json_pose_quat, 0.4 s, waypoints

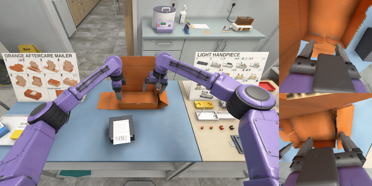R 613 -79 104, 5 17 -98, 2 -99 -17, 94. L 615 121 78, 0 -1 -100, -100 -6 0, 74. Base. Head 0 49. Camera 124 -1 629, 66 0 -75, 0 -100 0
{"right": {"position": [0.613, -0.079, 0.104], "rotation": [0.083, -0.996, -0.007, -0.026], "gripper": 0.094}, "left": {"position": [0.615, 0.121, 0.078], "rotation": [0.001, 0.727, -0.686, 0.004], "gripper": 0.074}, "base": [0.000, 0.000, 0.000], "head": [0.001, 0.849]}

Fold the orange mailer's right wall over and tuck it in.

{"right": {"position": [0.615, -0.084, 0.067], "rotation": [0.086, -0.996, -0.006, -0.031]}, "left": {"position": [0.615, 0.123, 0.063], "rotation": [0.001, 0.728, -0.686, 0.000], "gripper": 0.075}}
